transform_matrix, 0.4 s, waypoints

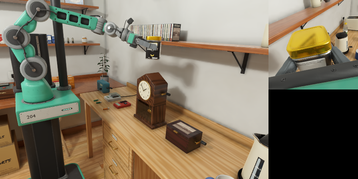R 338 559 516, 70 64 -31, 67 -74 0, 73. Camera 1061 -54 580, -79 53 -31, 55 84 3
matrix: 0.228 0.674 0.702 0.338 0.214 -0.739 0.639 0.559 0.950 0.004 -0.313 0.516; gripper: 0.073

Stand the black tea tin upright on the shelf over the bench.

matrix: 0.164 0.851 0.499 0.331 0.266 -0.526 0.808 0.657 0.950 0.000 -0.312 0.631; gripper: 0.063
